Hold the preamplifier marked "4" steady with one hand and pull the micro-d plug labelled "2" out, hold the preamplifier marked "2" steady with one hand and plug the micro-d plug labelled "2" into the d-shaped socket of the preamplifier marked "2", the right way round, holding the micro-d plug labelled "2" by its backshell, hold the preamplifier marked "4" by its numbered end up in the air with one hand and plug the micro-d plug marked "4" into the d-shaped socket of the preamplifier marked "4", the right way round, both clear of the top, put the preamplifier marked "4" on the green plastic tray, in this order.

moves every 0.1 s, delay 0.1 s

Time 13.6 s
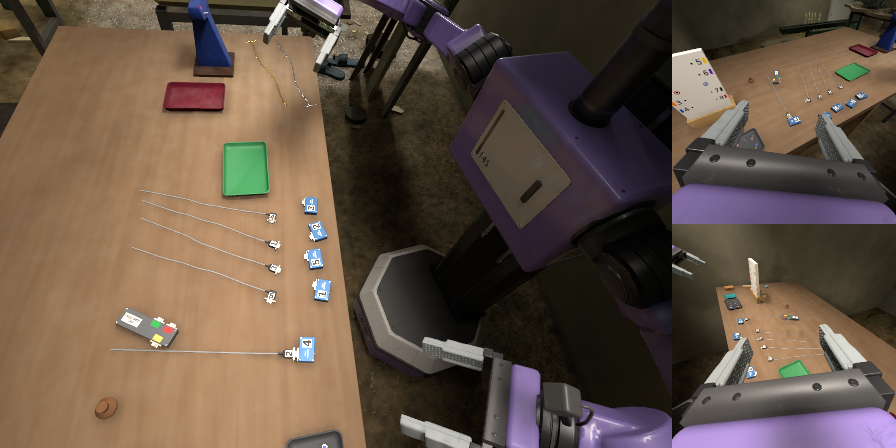C558 R490600407464527411408473528094e574621495 L538615269414540533543519588094e658635248

hold
L500501500
L499504498500499497500
L498509495500496493500e500486494
L496515491500493488500e499473489
L493522488500490483500e496463485
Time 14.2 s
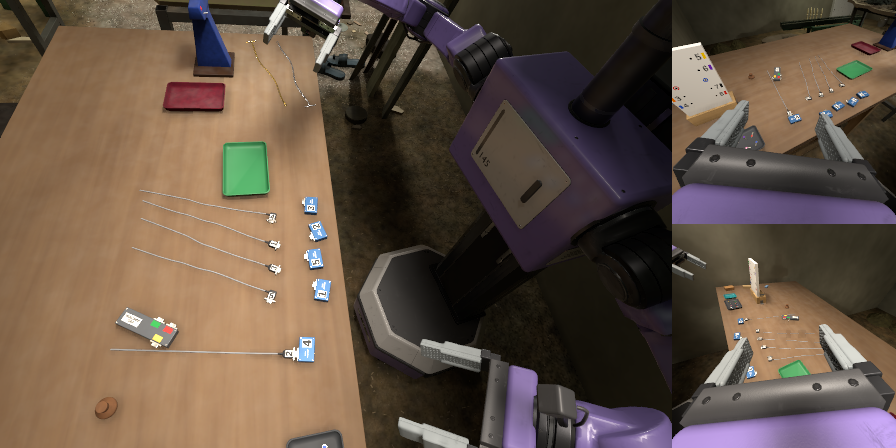C558 R490600407464527411408473528094e574622495 L537618267416545530541517590094e658631246

L490527487499488479500e490454481
L487530488499486477500e482447480
L482531493498484477500e470446480
L478532500498483478500e459446481
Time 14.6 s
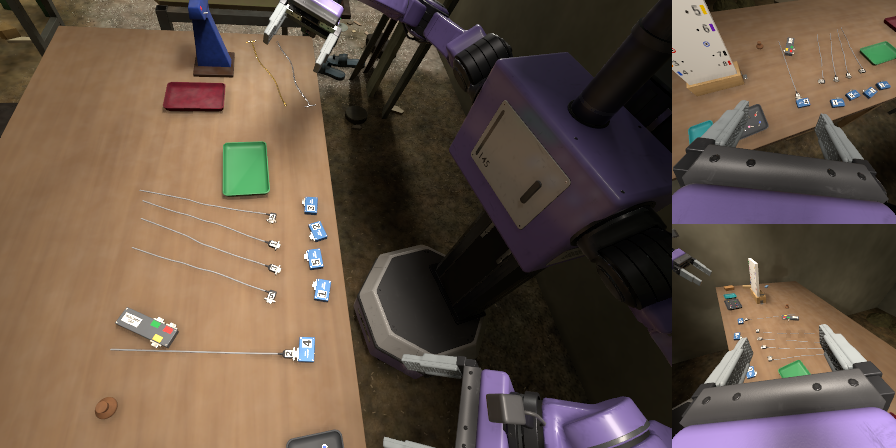C558 R490600406464527411408473529094e574622495 L533627263426565517530509595094e653615240

L473534509497483479500e448448483
L470535519498485482500e439456488
L467536529499486485500e432466493
L467536540501488488500e429478498
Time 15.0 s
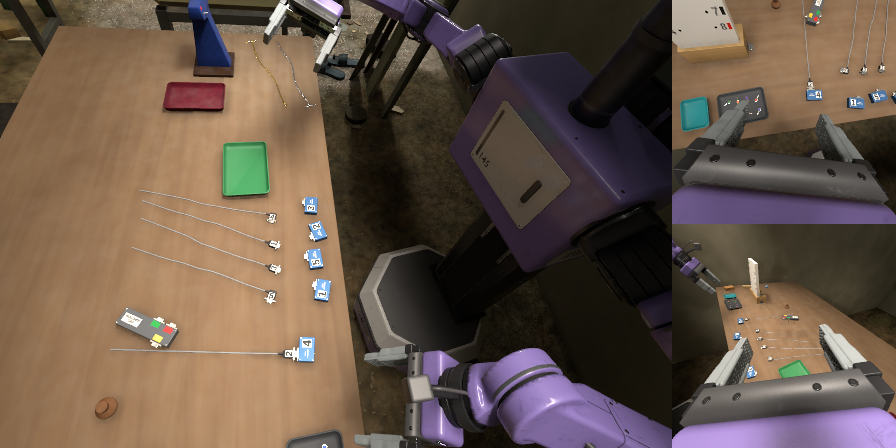C558 R490600407464527411408473529094e574622495 L524639268441580503514507599094e634600236

L469536546502489491500e430487503
L474533549503491494500e438496506
L479529547504493496500e447502508
L485524542504495497500e458506508
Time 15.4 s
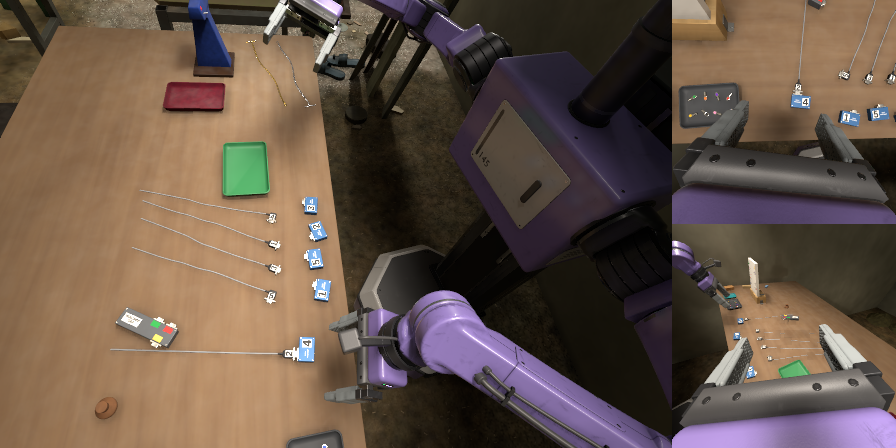C558 R490600407464527411408473529094e574621495 L515650284449586499503504600094e613597238

L490517532504497498500
L494510519
L497504509
hold
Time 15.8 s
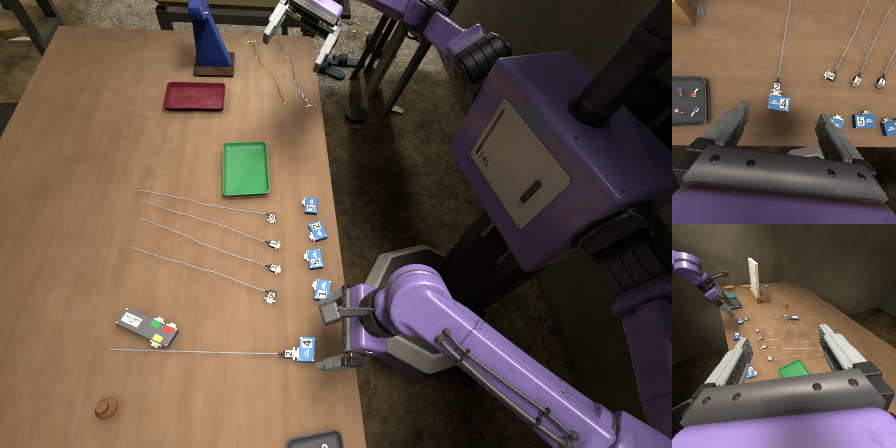C558 R490600407464527411408473529094e574621495 L512655292450587500500500600094e605598240

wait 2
L500500500500499500500
R499500500501500500500
R496502499502499499500
R492503498505498499500
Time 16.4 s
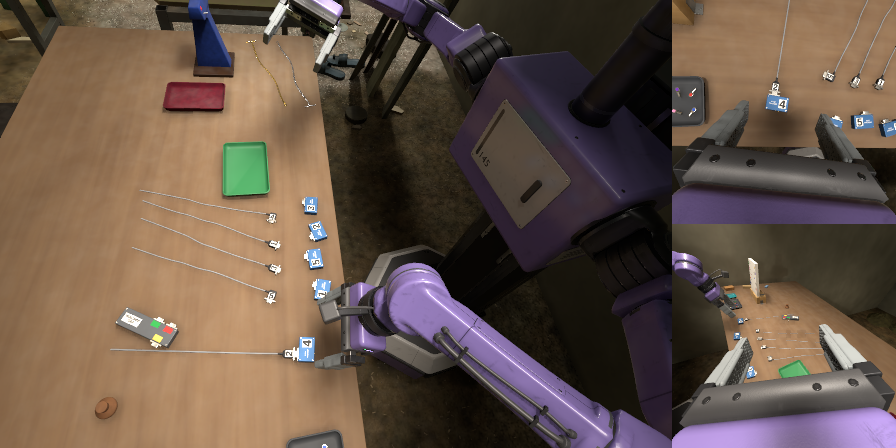C558 R490600407464528411408473528094e574621495 L512655293450587500500500600094e604598240

R488506497507497498500
R484506494509496498500
R481508491511495497500
R479508486513494497500
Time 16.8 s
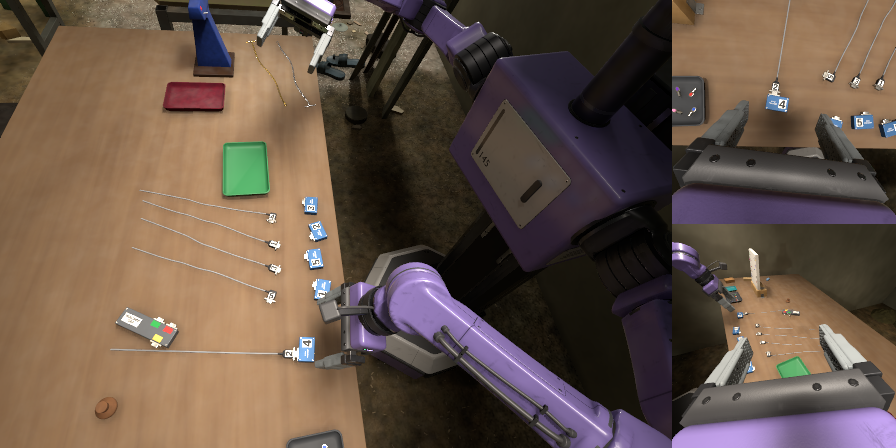C558 R486602406468535412406473523094e568613494 L512655293450587500500500600094e604598240

R477509481514493497500
R476510474514491497500e461455479
R476511465514489496500e455457470
R479512455513487496500e450463461
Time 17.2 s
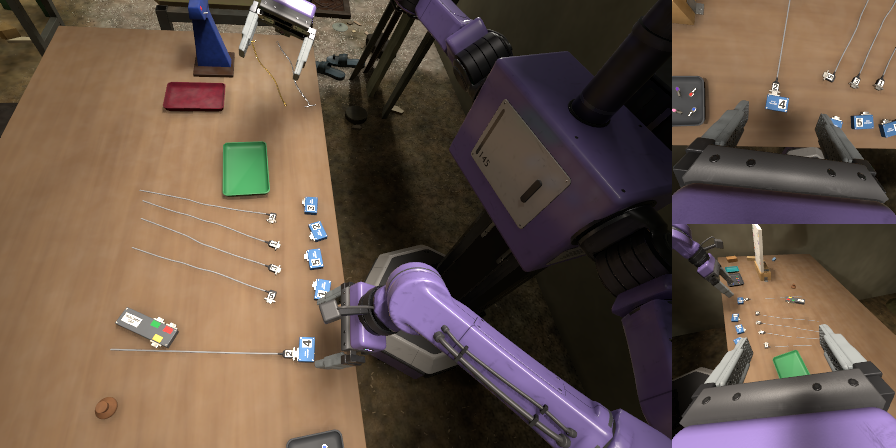C558 R478604399478550416404474510094e556598488 L512655293450587500500500600094e604598240

R482514445512485496500e449466453
R487516437511484496500e449472445
R493519429509482495500e451479438
R500521423507482495500e454487433
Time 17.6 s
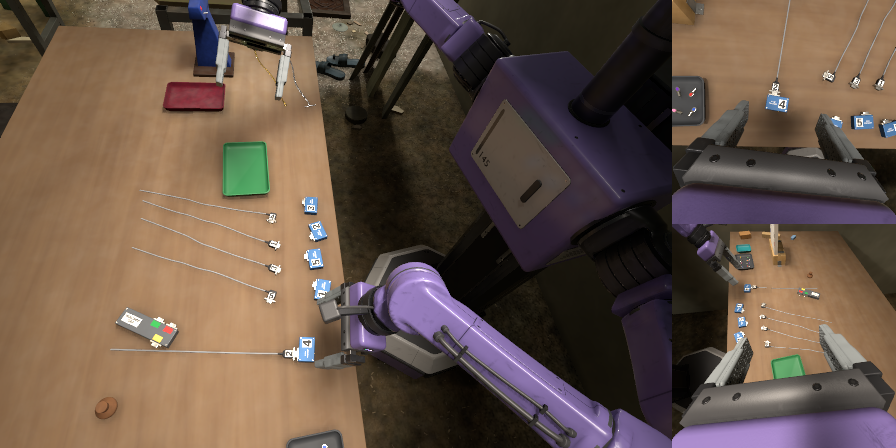C558 R471609381496562422403480489094e538587471 L512655293450587500500500600094e604598240

R508524418505481494500e459496430
R515525417503481494500
R522527418501482493500
R528526422499483492500
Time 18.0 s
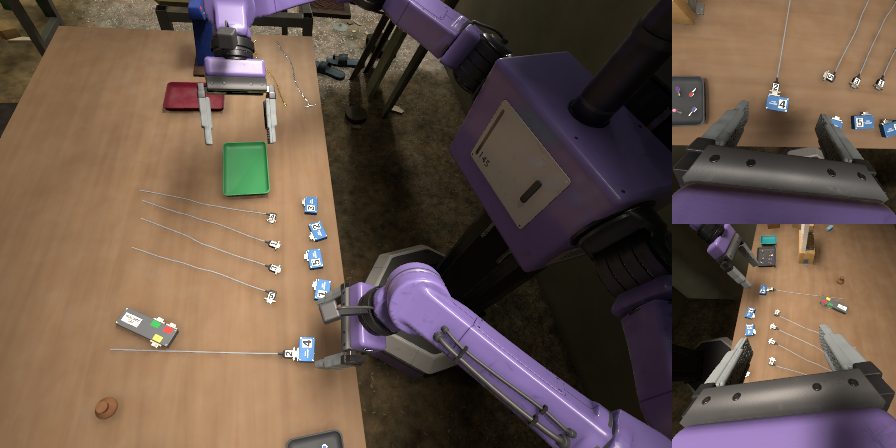C558 R473617355518566427406489467094e524587448 L512655293450587500500500600094e604598240

R532525427498484492500
R533522435497485492500
R533519443497487493500
R530516453497490494500
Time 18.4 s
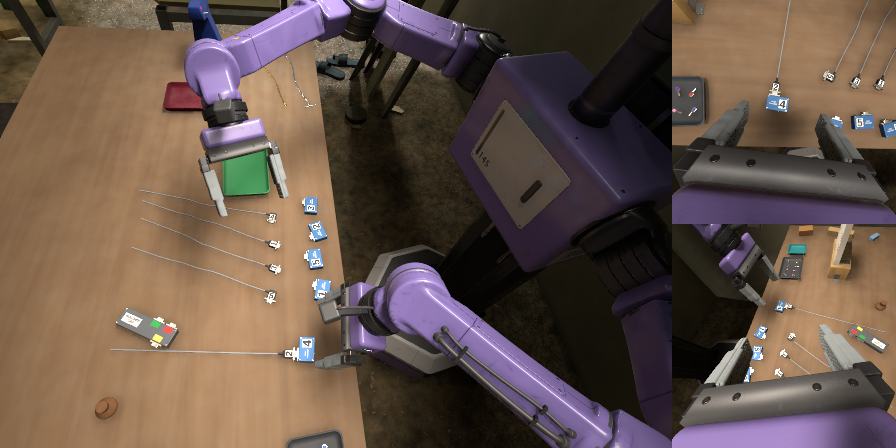C558 R483626330538562432414497450094e519593427 L512655292450587500500500600094e604598240

R526512463497492495500
R520509474498495496500
R513505484498497498500
R506502492499499499500
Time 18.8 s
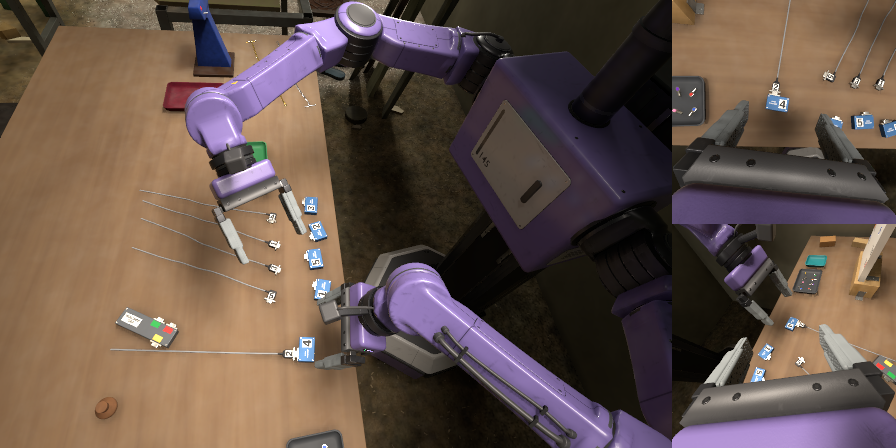C558 R491630318547558434419500442094e519596418 L512655292450587500500500600094e604598240

hold
hold
hold
R501505498500500500460 L499507500500500500467
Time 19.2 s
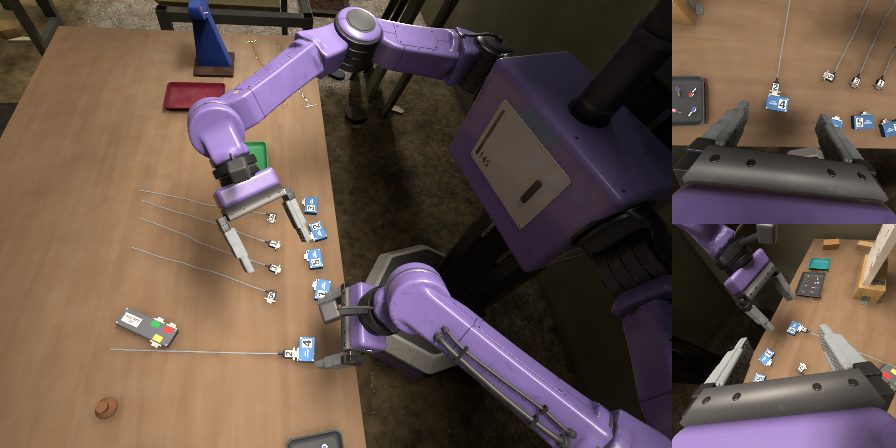C558 R492630316548557434419500441094e519597418 L512655293450587500500500600094e604598240

R503511496500500500460 L497513500
R505515494500500500460 L495518500
R505515494500500500473 L495517500
R503510496 L496512500
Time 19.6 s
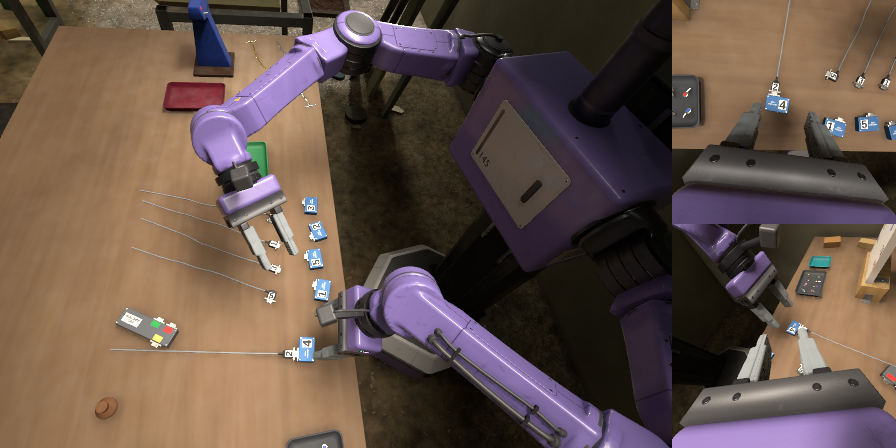C558 R493634315548557434419500441027e519599417 L511660292450587500500500600061e603599241

hold
L500502500
hold
R500500500
hold
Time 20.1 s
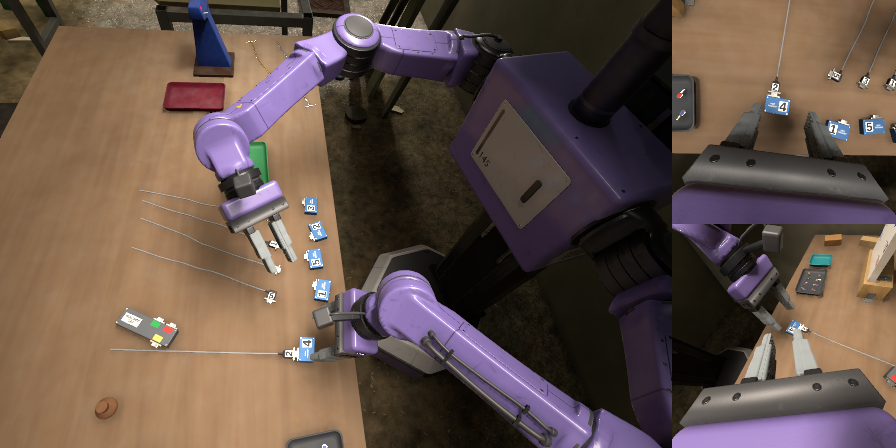C558 R494635314548557434419500441027e519599417 L510661292450587500500500600061e602600241

L499504499
L497512496
L495522494
L493530492
L493531493500501501500
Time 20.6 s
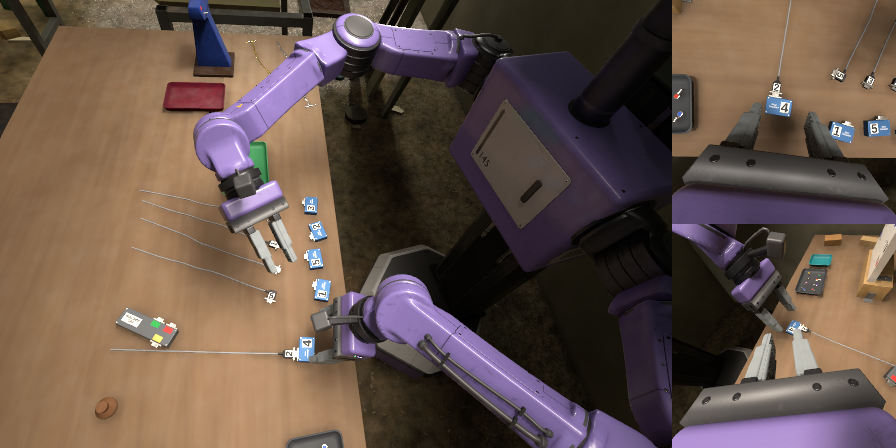C558 R494635314548557434419500441027e519599417 L509666291450587500500500600061e601602241

L494526495
L496517498
L498508500500500500500
hold
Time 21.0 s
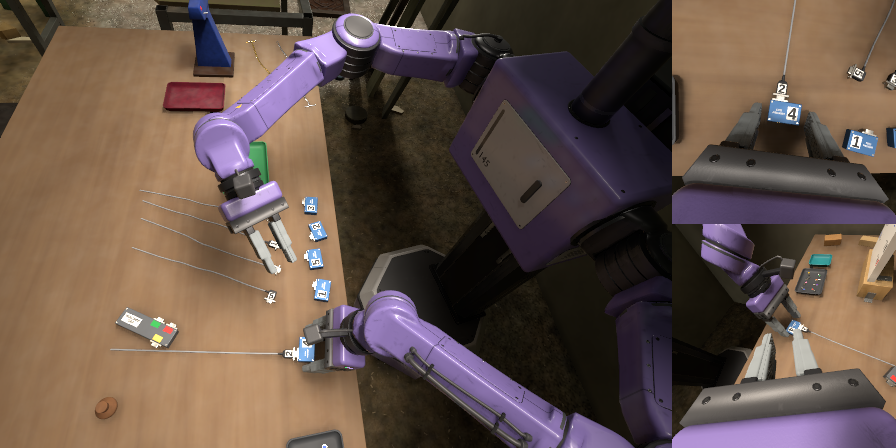C558 R493635314548557434419500441027e519599417 L507674290450586500500500600061e600605241

hold
L500500500
hold
L500500500500500500460
L500500500500500500460
